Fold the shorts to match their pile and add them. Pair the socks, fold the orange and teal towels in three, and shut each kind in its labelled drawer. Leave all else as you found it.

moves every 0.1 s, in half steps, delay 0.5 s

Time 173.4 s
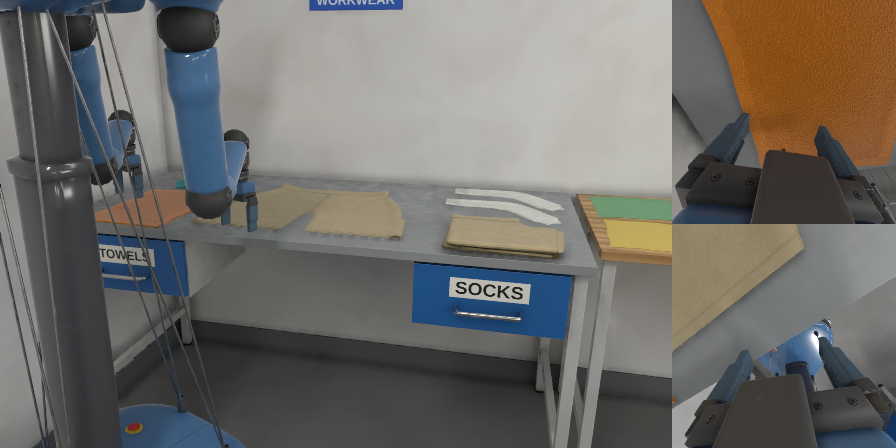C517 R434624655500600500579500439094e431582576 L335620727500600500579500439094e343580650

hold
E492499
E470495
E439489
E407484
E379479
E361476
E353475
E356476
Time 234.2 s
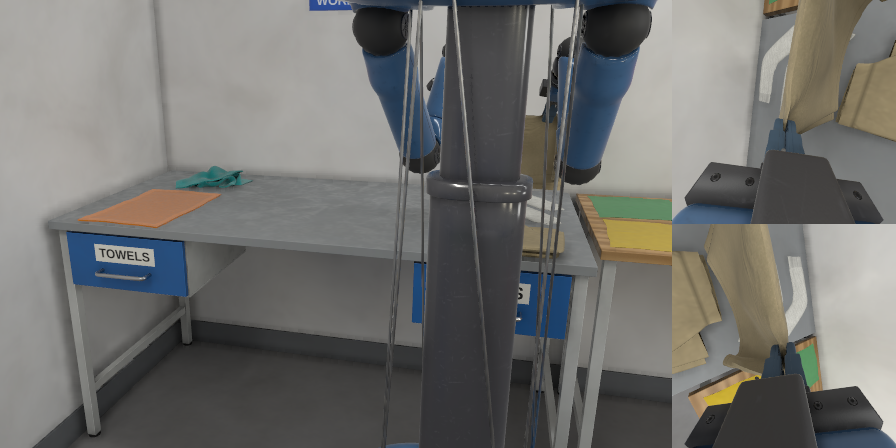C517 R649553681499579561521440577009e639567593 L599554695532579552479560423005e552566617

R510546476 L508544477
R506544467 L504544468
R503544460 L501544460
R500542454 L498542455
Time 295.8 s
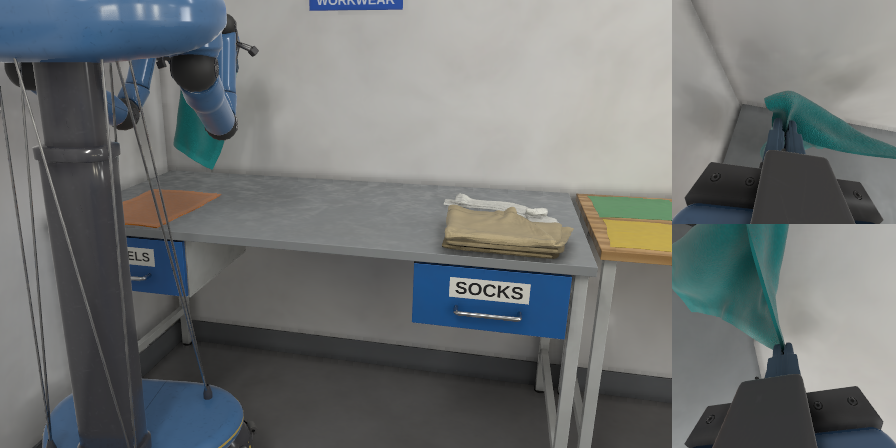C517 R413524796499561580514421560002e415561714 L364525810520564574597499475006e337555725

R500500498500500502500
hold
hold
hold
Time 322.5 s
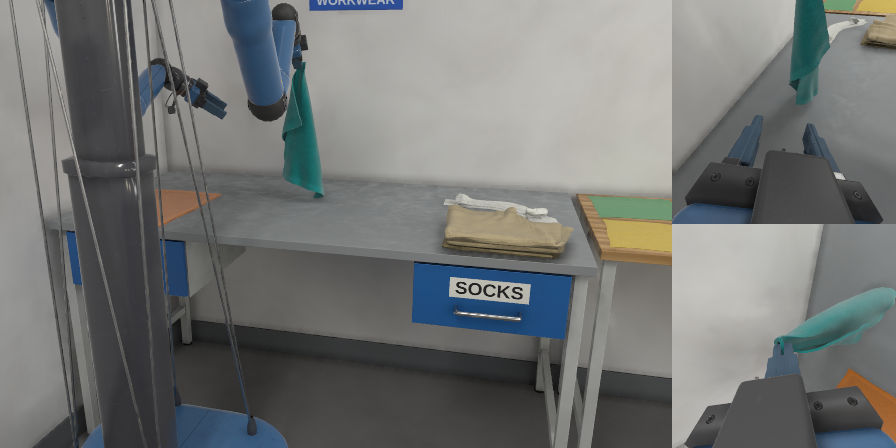C517 R471520750511560579511579439002e458537644 L411556752577557528514528405058e354545660

Re499492496 Le499490498
hold
hold
hold
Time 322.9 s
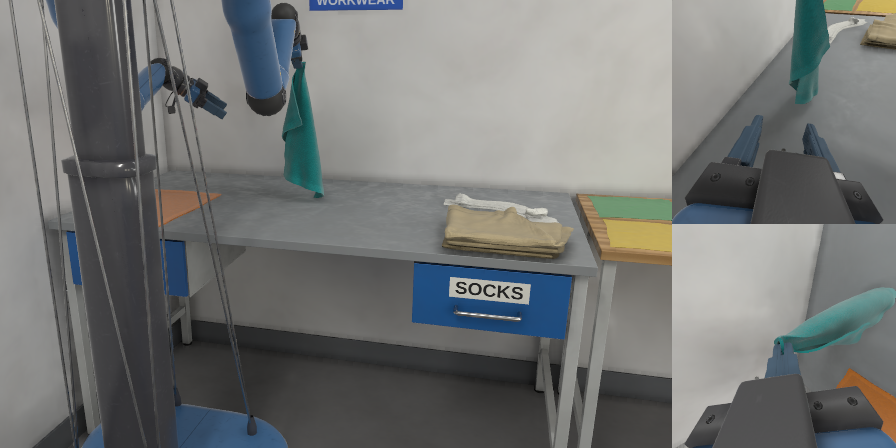C517 R471520750511560579511578439002e458534641 L411556752577557528514528405058e354539659

hold
hold
hold
hold
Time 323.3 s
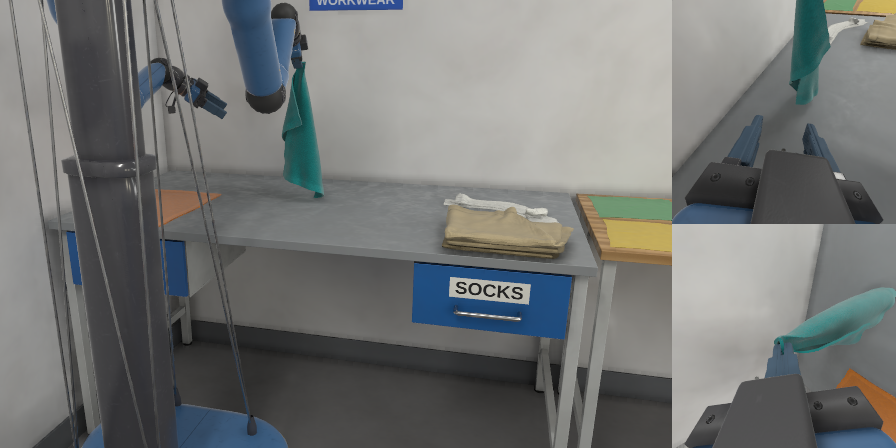C517 R471520750511560579511578439002e457532640 L411556752577557528514528405058e354537658

R500498500492500502500
R498500501485500504500
R498500499478500504500
R498500499472500503500
R496500499468500504500
R495500497468500504500
R495498497468500504500
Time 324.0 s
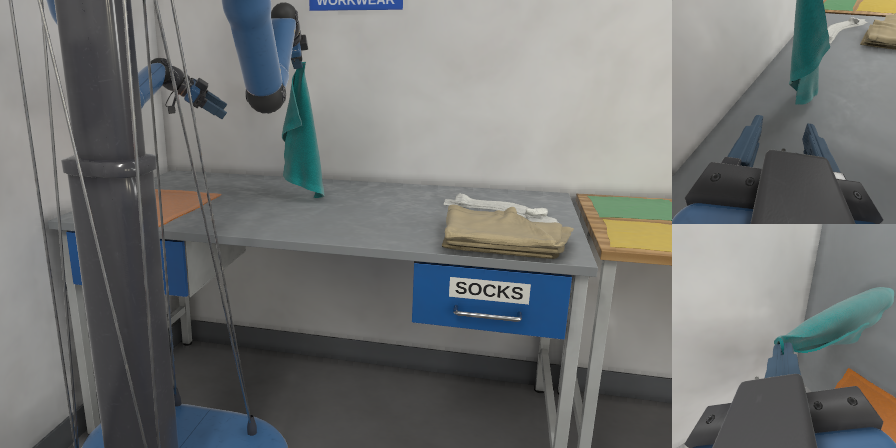C517 R471520750510562578511577437002e458531641 L411556752577557528514528405058e354537658

R497498497468500504500
R497498497468500504500
R495498497470500504500
R495496497470500504500
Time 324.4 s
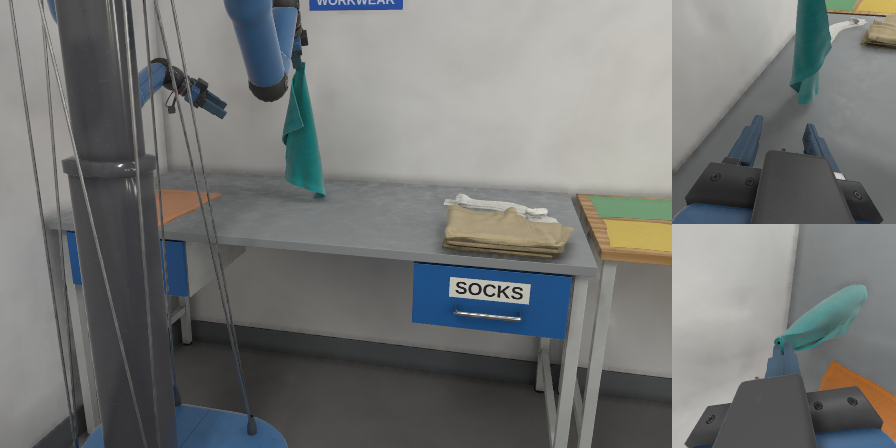C517 R471520750508576564509564423002e458524650 L411556752577557528514528405058e354537658

R497496497470500504500
R497496497470500504500
R498498499476500504500
R498498501486500502500
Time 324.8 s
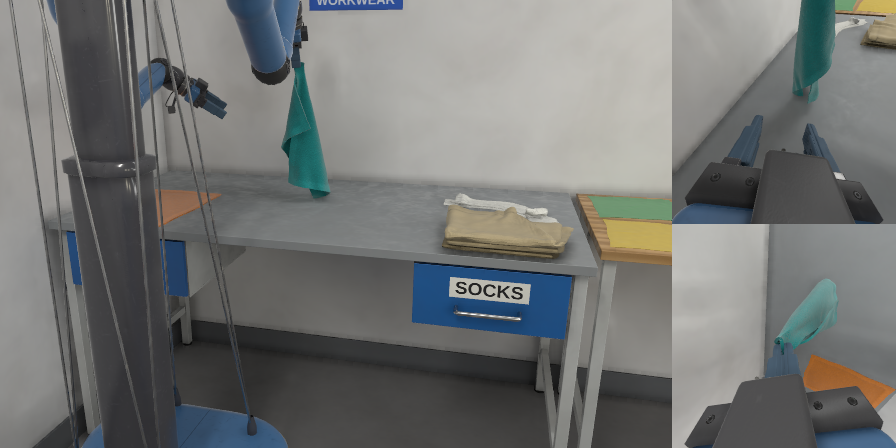C517 R470520750505590544507544410002e459514660 L411556752577557528514528405058e354537658

hold
hold
hold
hold
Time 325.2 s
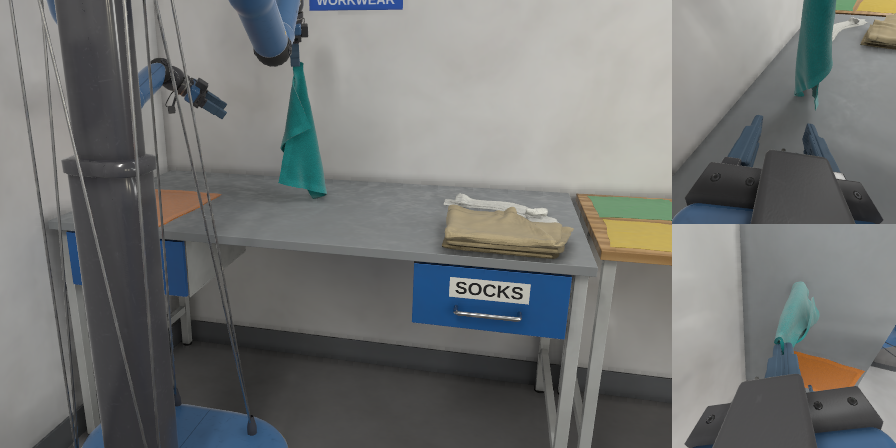C517 R469520749503597525506525403002e460503668 L411556752577557528514528405058e354537658

hold
R498500501498500501500
hold
hold
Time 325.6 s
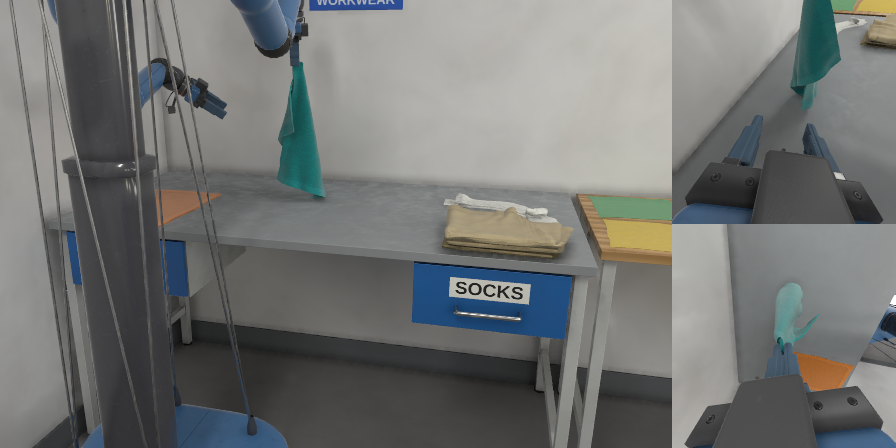C517 R469520750502599516506516401002e460499670 L411556752577557528514528405058e354537658

hold
hold
hold
hold
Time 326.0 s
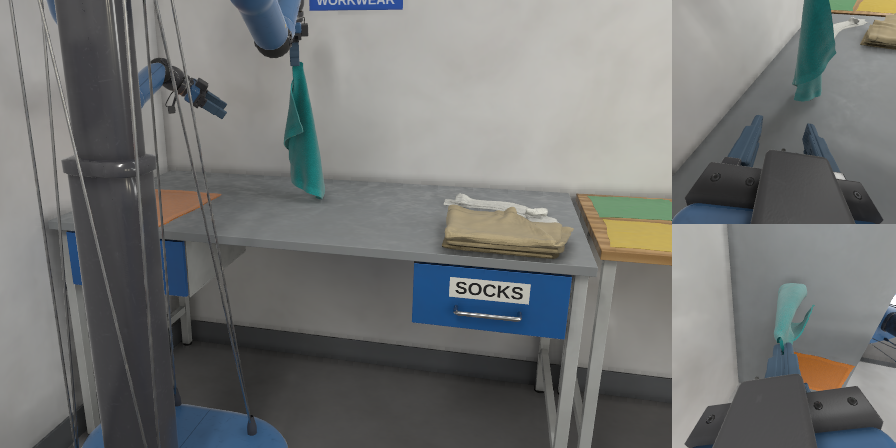C517 R469520750502599516506516401002e460499670 L411556752577557528514528405058e354537658

hold
hold
hold
hold
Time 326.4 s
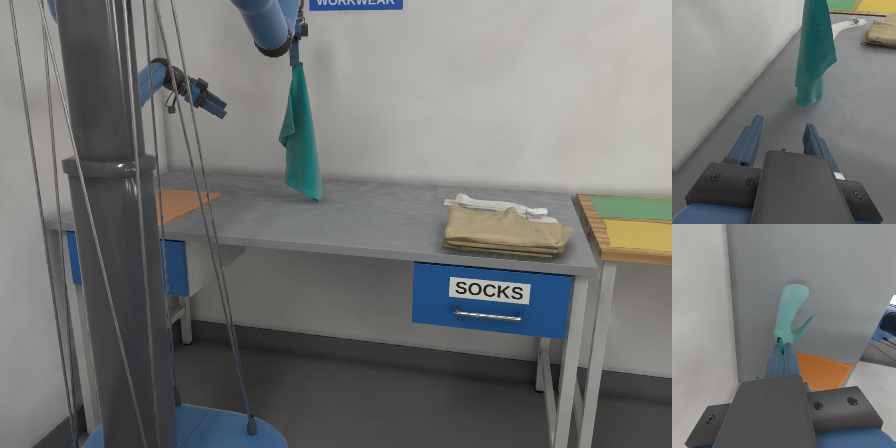C517 R469520750501599516506515401002e460499670 L411556752577557528514528405058e354537658

hold
hold
hold
hold
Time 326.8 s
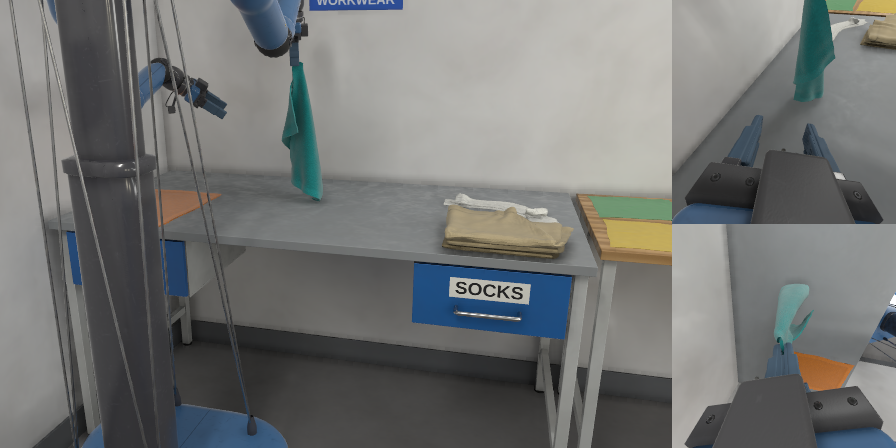C517 R469520750501599516506515401002e460499670 L411556752577557528514528405058e354537658

hold
hold
hold
hold
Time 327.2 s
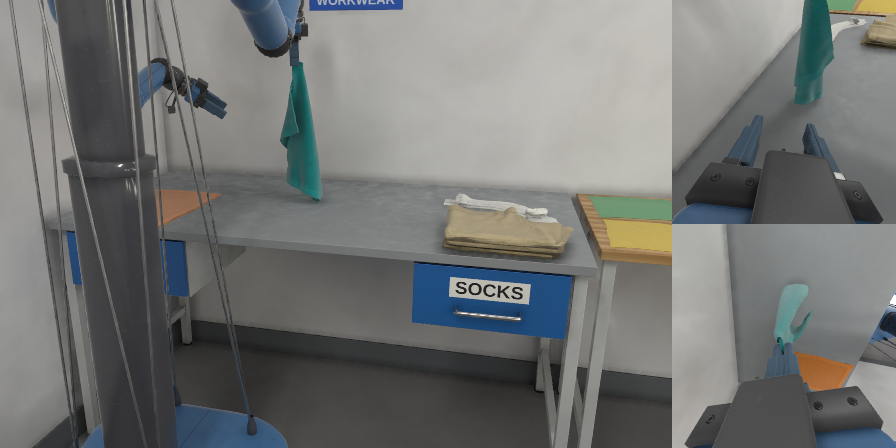C517 R469520750501599516506516401002e460499670 L411556752577557528514528405058e354537658

hold
hold
hold
hold
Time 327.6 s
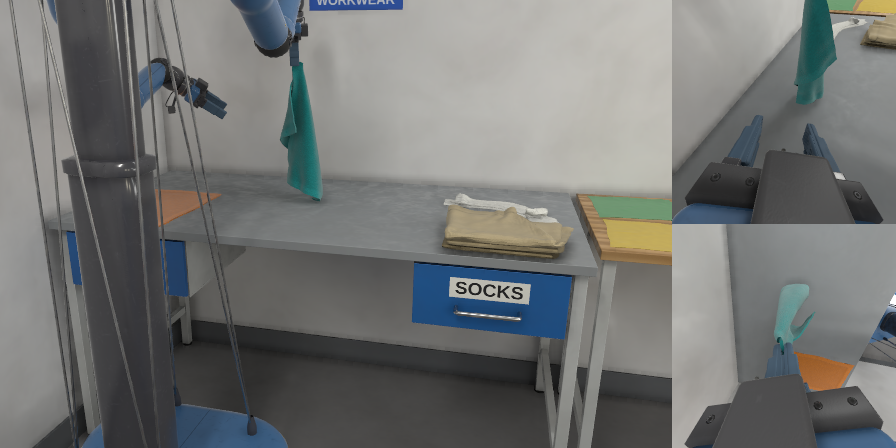C517 R469520750501599516506515401002e460499670 L411556752577557528514528405058e354537658

hold
hold
hold
hold
